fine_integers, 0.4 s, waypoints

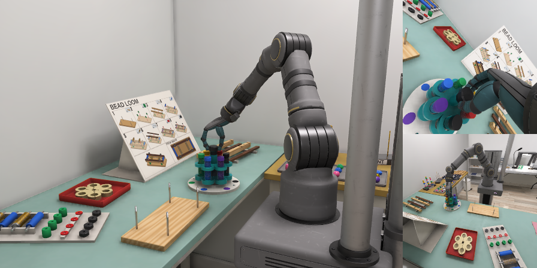R 444 -307 138, 0 0 -100, 100 8 0, 29, tips 12 18 104, 18 59 105, 4 59 105. Base. Camera -102 894 501, 43 -87 -23, -90 -44 -1
44354,-30710,13842,-21312,-23079,10,2878,1188,1795,10450,1791,5917,10549,357,5949,10513,0,0,0

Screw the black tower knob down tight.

44416,-30643,13706,-27850,-14467,20,1394,1483,3699,9949,1742,4528,10153,370,5254,10314,5,1,-4
